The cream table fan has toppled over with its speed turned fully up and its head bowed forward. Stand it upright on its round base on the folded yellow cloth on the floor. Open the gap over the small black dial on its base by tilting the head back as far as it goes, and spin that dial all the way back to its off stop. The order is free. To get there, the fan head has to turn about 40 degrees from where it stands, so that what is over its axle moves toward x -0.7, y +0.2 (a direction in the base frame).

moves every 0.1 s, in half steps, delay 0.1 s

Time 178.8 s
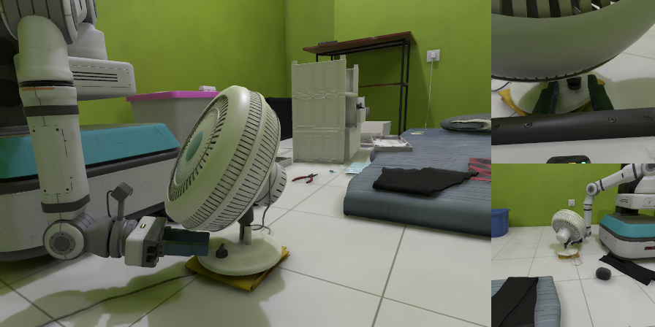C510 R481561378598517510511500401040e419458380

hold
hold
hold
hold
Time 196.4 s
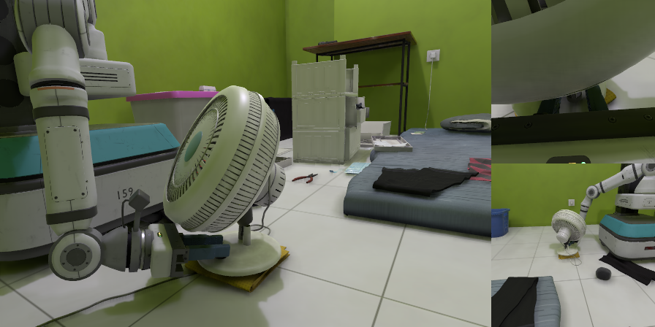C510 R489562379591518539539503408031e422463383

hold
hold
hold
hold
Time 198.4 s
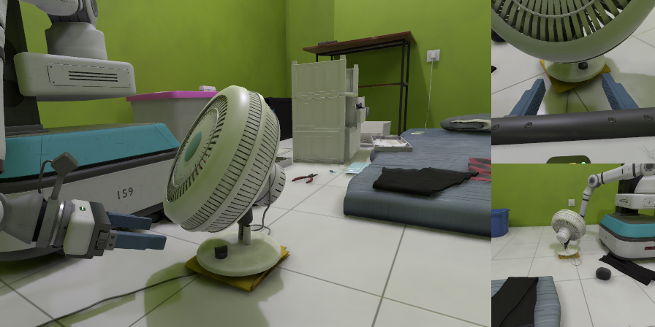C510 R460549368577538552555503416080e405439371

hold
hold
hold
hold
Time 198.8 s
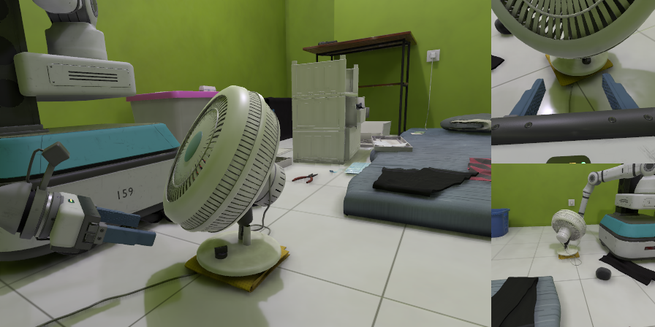C510 R458548368574541553557503418080e405438371

hold
hold
hold
hold
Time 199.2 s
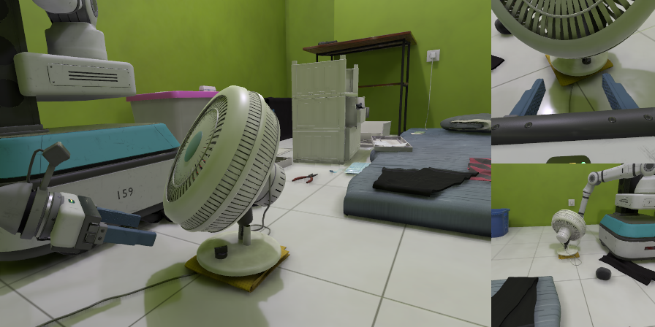C510 R458548368574541553557503418080e405438371

hold
hold
hold
hold
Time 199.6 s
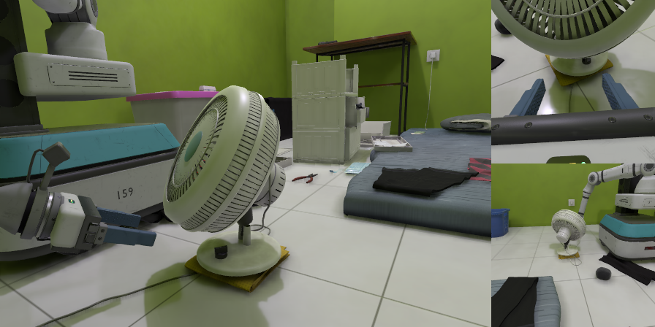C510 R458548368574541553557503418080e405438371

hold
hold
hold
hold
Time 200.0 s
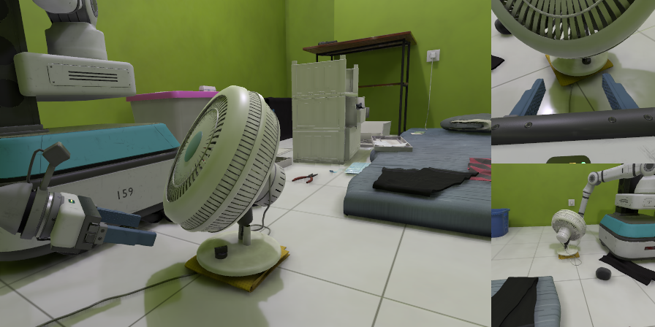C510 R458548368574541553557503418080e405438371

hold
hold
hold
hold
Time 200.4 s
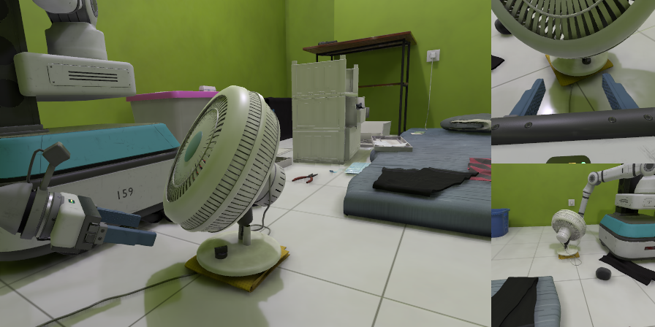C510 R458548368574541553557503418080e405438371

hold
hold
hold
hold
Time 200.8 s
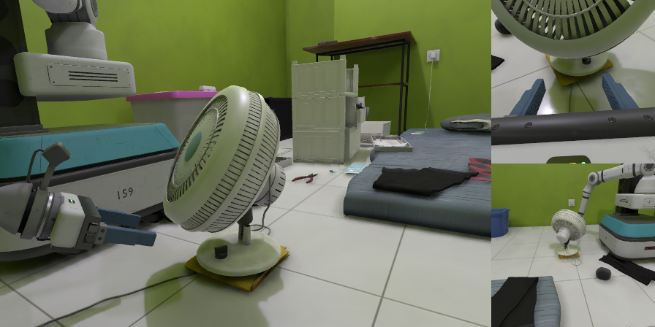C510 R458548368574541553557503418080e405438371

hold
hold
hold
hold
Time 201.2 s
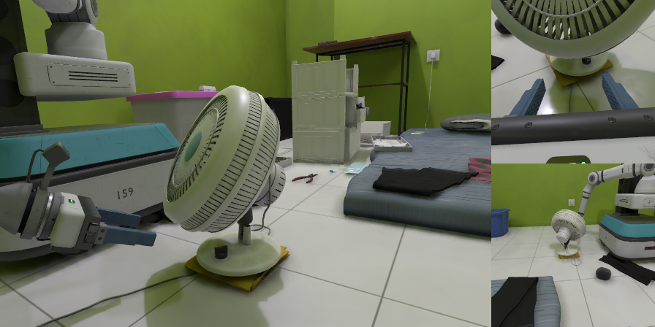C510 R458548368574541553557503418080e405438371

hold
hold
hold
hold
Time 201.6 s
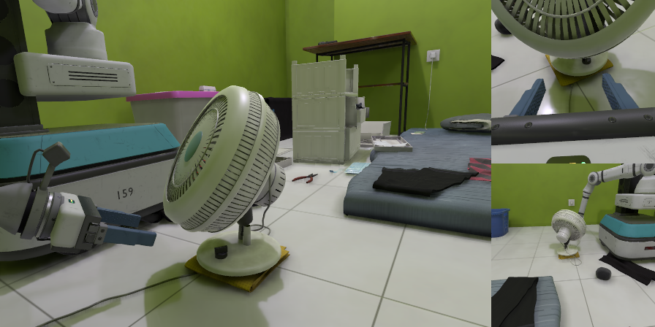C510 R458548368574541553557503418080e405438371

hold
hold
hold
R489488494499500503500
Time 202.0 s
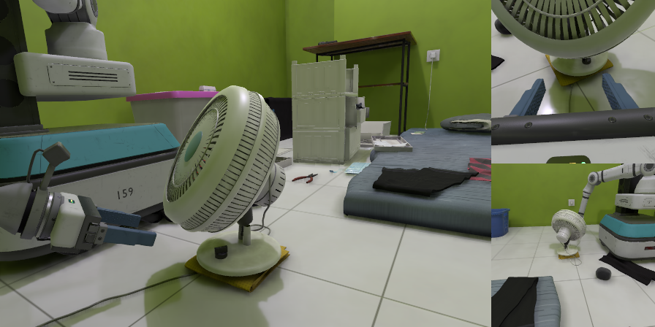C510 R458548368574541553557503418080e405438371

R488488492
hold
R500500500
R500498500
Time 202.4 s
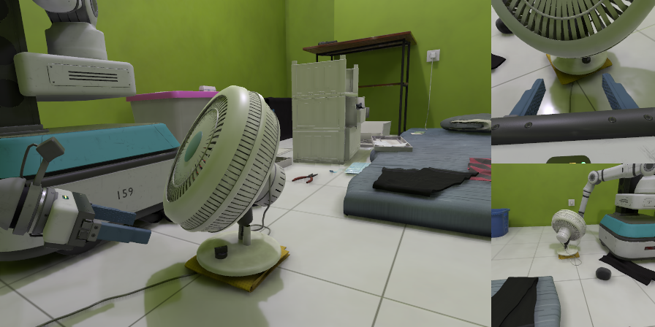C510 R456547367574542553556504418080e404436370

hold
hold
hold
hold
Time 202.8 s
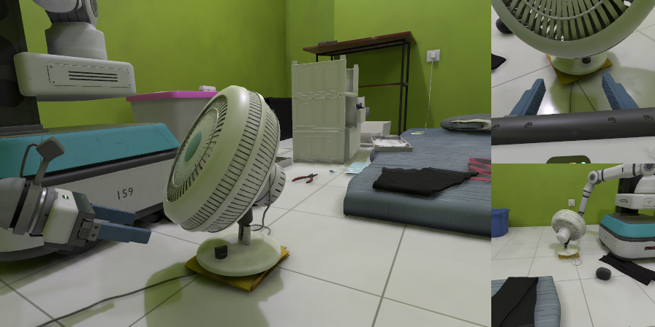C510 R456546367574542553557504418080e404436370

hold
hold
hold
hold
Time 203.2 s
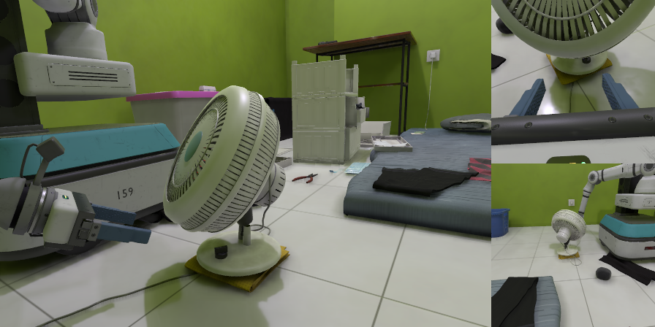C510 R456546367574542553557504418080e404436370

hold
hold
hold
hold
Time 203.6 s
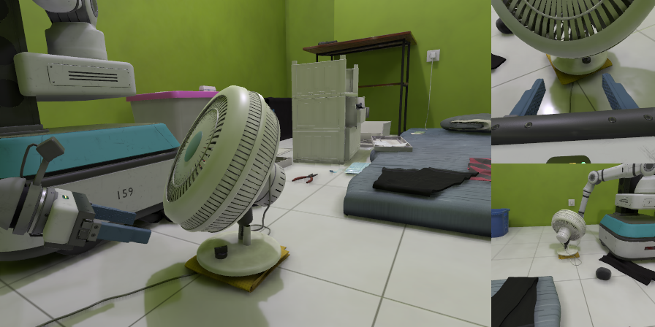C510 R456546367574542553557504418080e404436370

hold
hold
hold
hold
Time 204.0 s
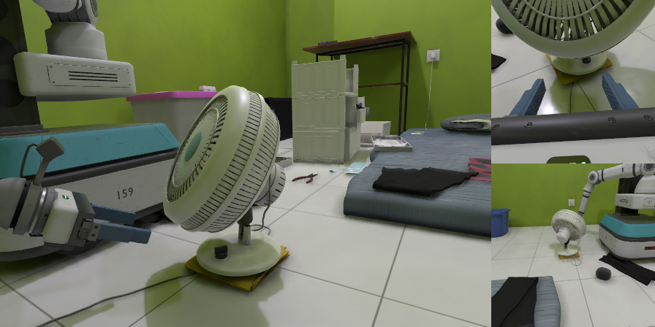C510 R456546367574542553557504418080e404436370

hold
hold
hold
hold
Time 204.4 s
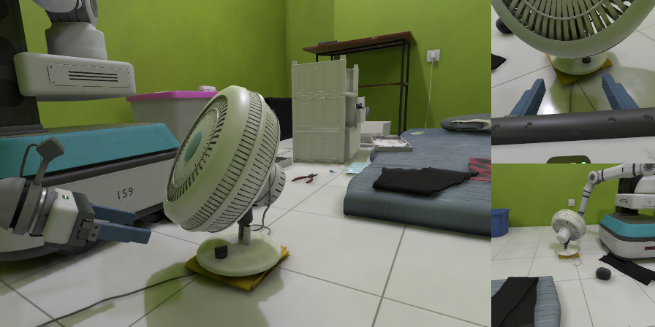C510 R456546367574542553557504418080e404436370

hold
hold
hold
hold
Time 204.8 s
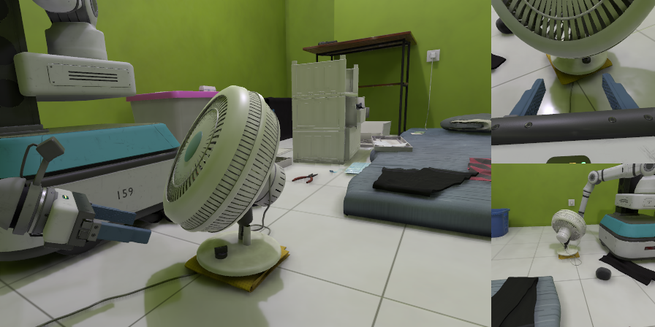C510 R456546367574542553557504418080e404436370

hold
hold
hold
hold
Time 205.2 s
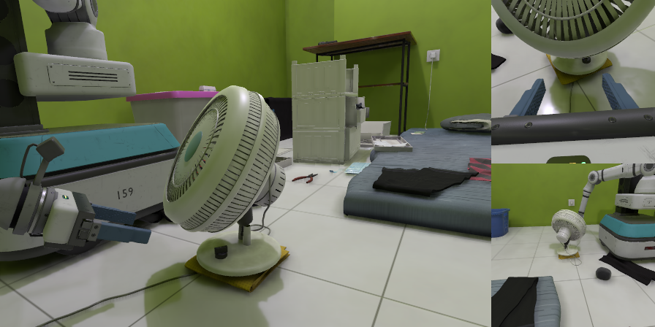C510 R456546367574542553557504418080e404436370

hold
hold
hold
hold
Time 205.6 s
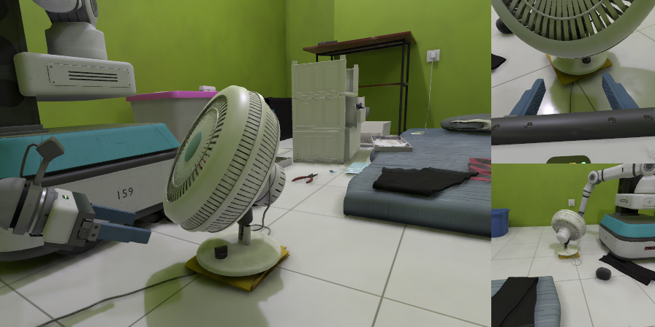C510 R456546367574542553557504418080e404436370

hold
hold
hold
hold
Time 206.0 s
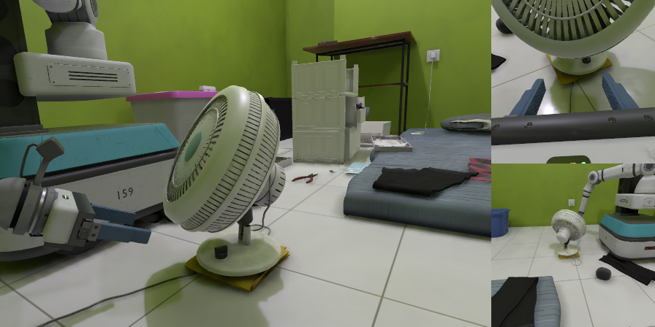C510 R456546367574542553557504418080e404436370

hold
hold
hold
hold
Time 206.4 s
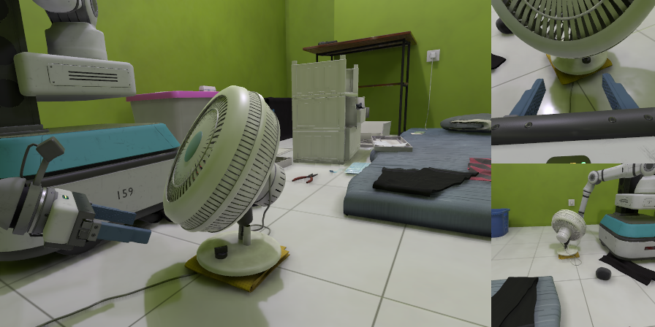C510 R456546367574542553557504418080e404436370

hold
hold
hold
hold
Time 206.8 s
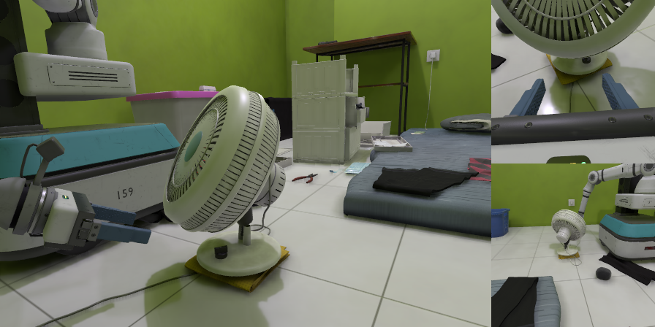C510 R456546367574542553557504418080e404436370

hold
hold
hold
hold
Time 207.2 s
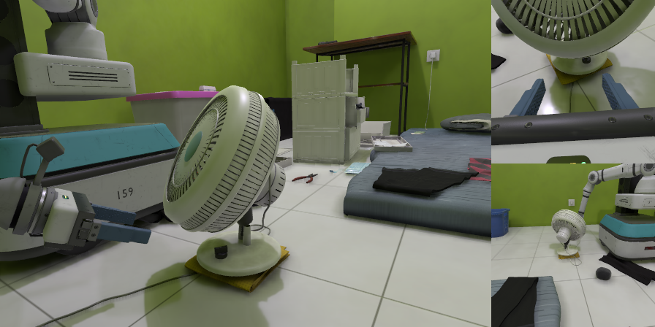C510 R456546367574542553557504418080e404436370

hold
hold
hold
hold
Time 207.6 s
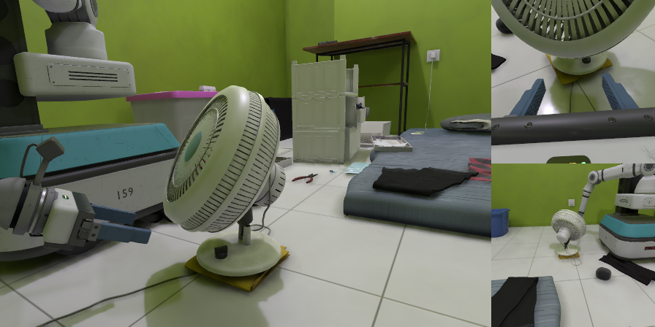C510 R456546367574542553557504418080e404436370

hold
hold
hold
hold
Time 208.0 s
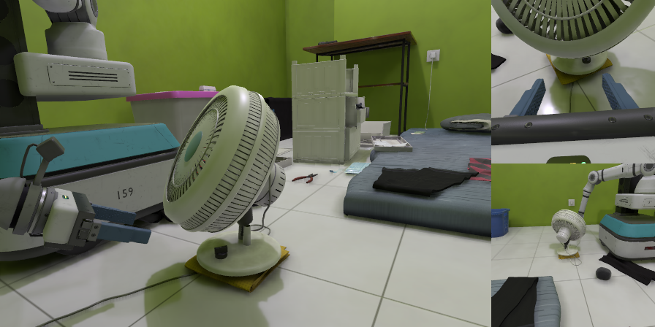C510 R456546367574542553557504418080e404436370

hold
hold
hold
hold
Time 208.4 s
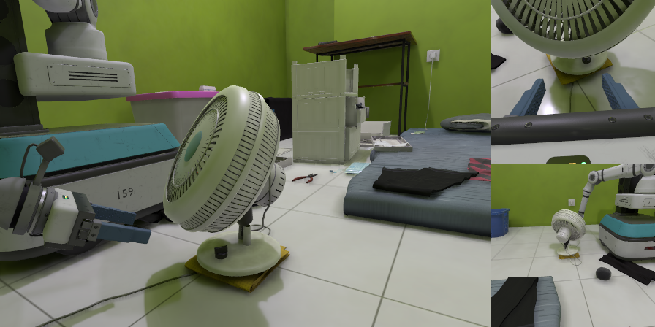C510 R456546367574542553557504418080e404436370

hold
hold
hold
R497496469492492510500
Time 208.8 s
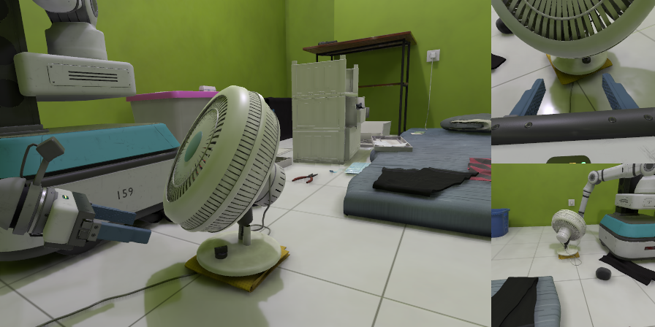C510 R456546367574542553557504418080e404436370

R493492437483486521500
R491486414479482525500
R490488415481482526500
R490488421482482524500
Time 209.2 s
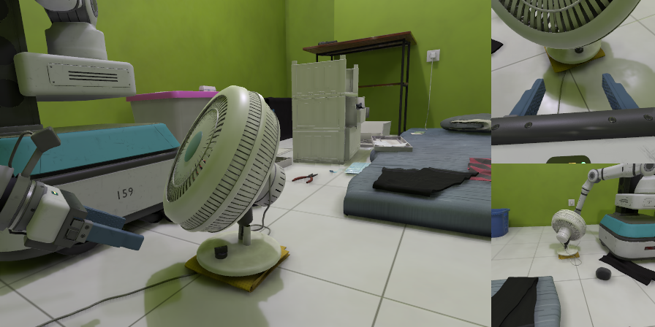C510 R455545354562557554564503423080e406433371

R492490433483486521500
R495494460491492513500
hold
hold
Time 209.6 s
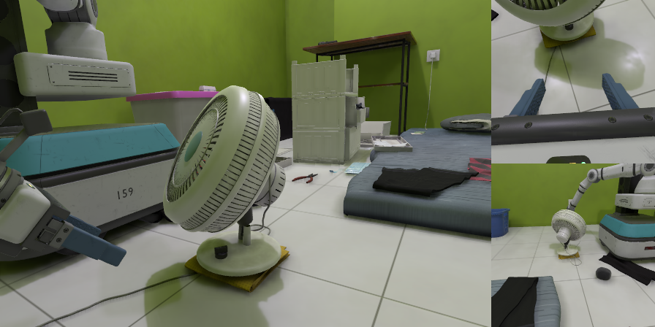C510 R454543343550568553570504429080e408433371

hold
hold
hold
hold
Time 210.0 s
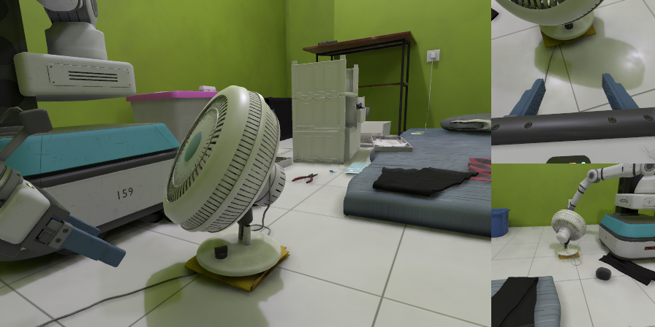C510 R454543343550568553570504429080e408433371

hold
hold
hold
hold
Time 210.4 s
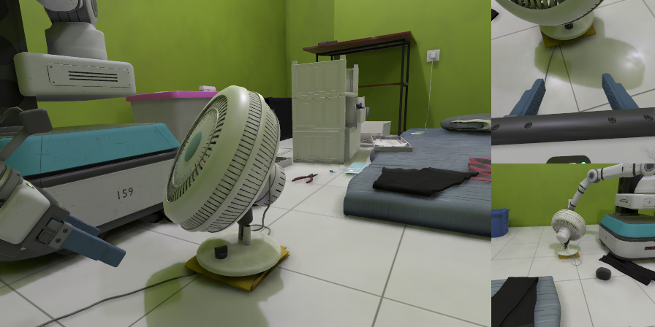C510 R454543343551568553570504429080e408433371

hold
hold
hold
hold
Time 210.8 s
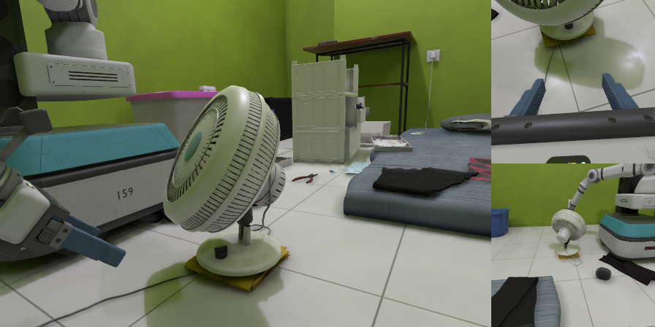C510 R454543343551568553570504429080e408433371

hold
hold
hold
hold
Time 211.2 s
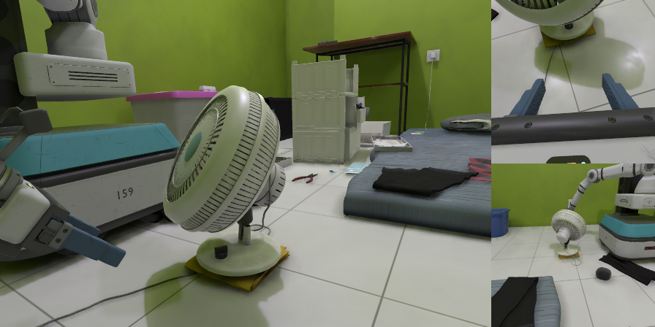C510 R454543343551568553570504429080e408433371

hold
hold
hold
hold
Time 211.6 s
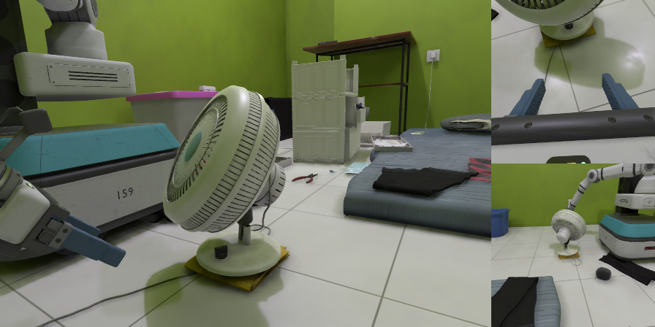C510 R454543343551568553570504429080e408433371

hold
hold
hold
hold
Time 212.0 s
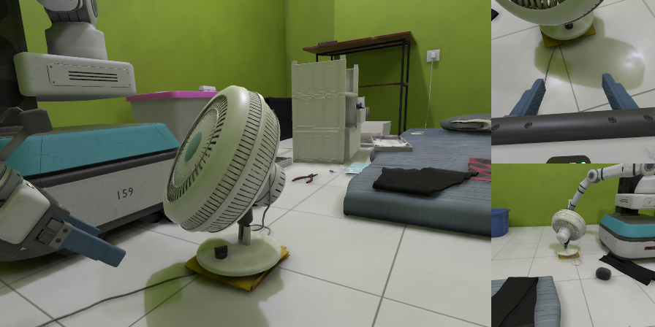C510 R454543343551568553570504429080e408433371

hold
hold
hold
hold
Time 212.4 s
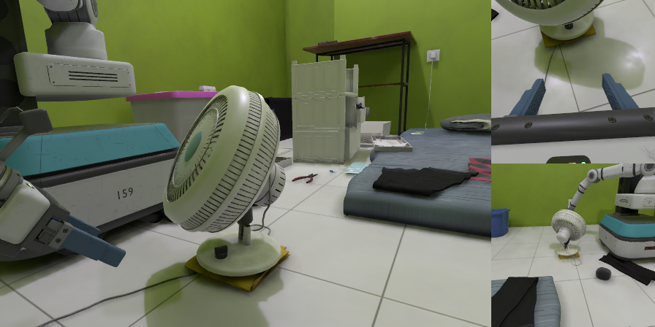C510 R454543343551568553570504429080e408433371

hold
hold
hold
hold
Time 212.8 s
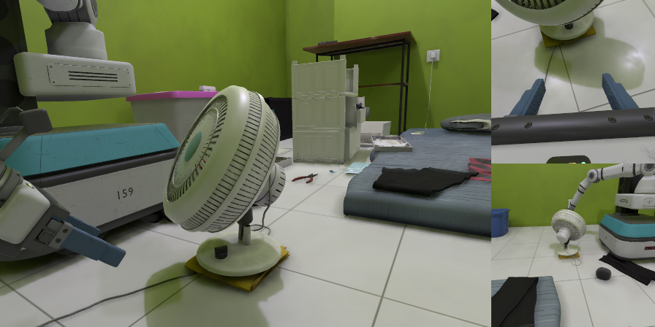C510 R454543343551568553570504429080e408433371

done
